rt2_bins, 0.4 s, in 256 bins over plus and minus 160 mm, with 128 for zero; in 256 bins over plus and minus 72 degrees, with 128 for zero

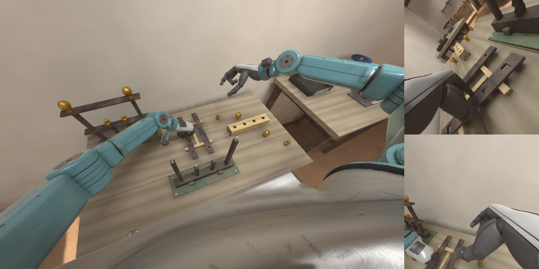R 528 -283 268, 0 70 -71, 100 0 0, 37, tips 15 11 124, 15 82 125, 6 44 74. L 511 -83 28, 14 0 -99, -1 100 0, 13, tips 15 -27 124, 15 -66 125, 6 -44 69. Base. Head -21 57. Camera 125 -25 634, 51 -19 -84, -35 -94 0

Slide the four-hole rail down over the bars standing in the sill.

0 128 128 128 128 128 128 157 128 128 128 128 128 128 128 128 128 129 128 147 127 128 131 255 128 127 128 128 128 128 128 128 126 128 128 128 128 128
